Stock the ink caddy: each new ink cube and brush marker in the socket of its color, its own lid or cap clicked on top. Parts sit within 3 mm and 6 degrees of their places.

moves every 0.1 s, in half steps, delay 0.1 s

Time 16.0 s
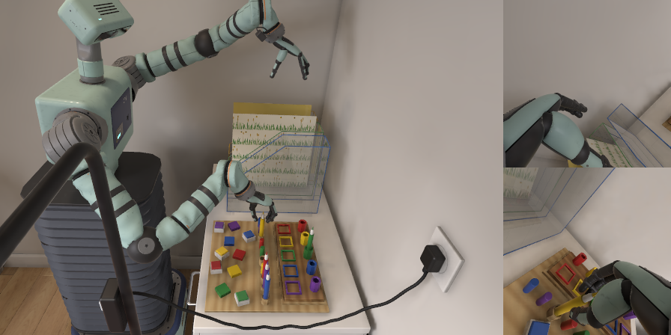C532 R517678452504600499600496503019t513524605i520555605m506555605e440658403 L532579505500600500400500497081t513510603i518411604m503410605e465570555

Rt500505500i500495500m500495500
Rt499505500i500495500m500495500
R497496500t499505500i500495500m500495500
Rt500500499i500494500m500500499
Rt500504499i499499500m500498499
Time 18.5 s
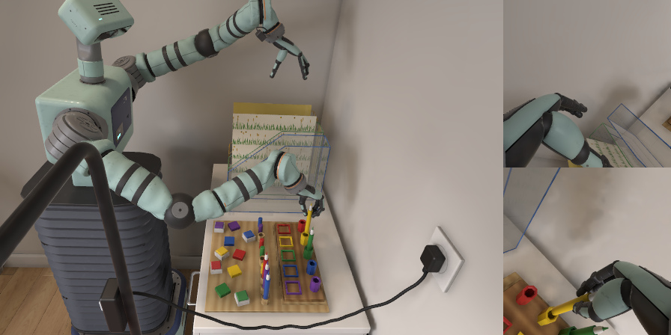C532 R552667447503600498600497502007t513530605i520548605m505550605e462638415 L532579505500600500400500497081t513510603i518411604m503410605e465570555

R497540503
R497534503
R496524501t500506498i500497499m500497499
R496512499t500502500i500499500m500499500
R497500500t500499500i500501500m500501500
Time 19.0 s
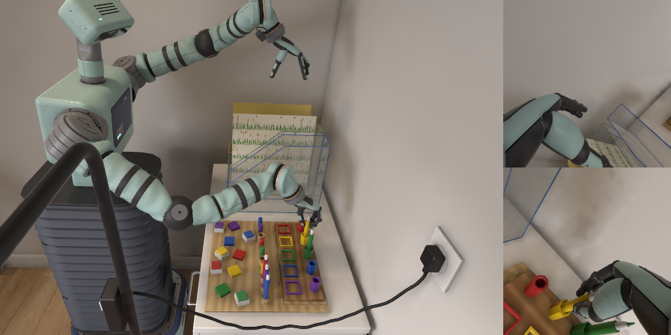C532 R552675447503600498600497502007t513529605i520549605m505550606e461641416 L532579505500600500400500497081t513510603i518411604m503410605e465569555

Rt500499500i500502500
Rt500498500i500502500m500502500
Rt500498500i500503500m500503500
Rt500494500i500506500m500506500
hold
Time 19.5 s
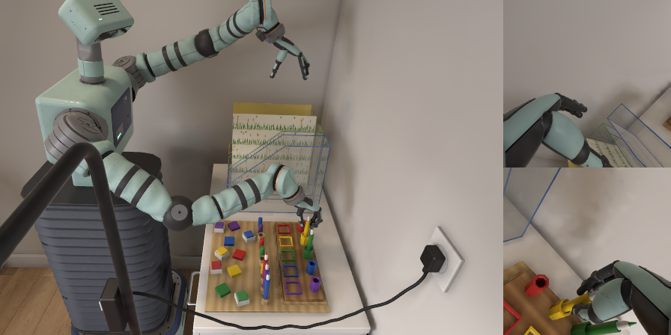C532 R552676447503600498600497502015t512526605i520553605m505554606e461641416 L533579505500600500400500497081t513510603i518411604m503410605e465570555

hold
Rt500498499
hold
Rm501499500
hold
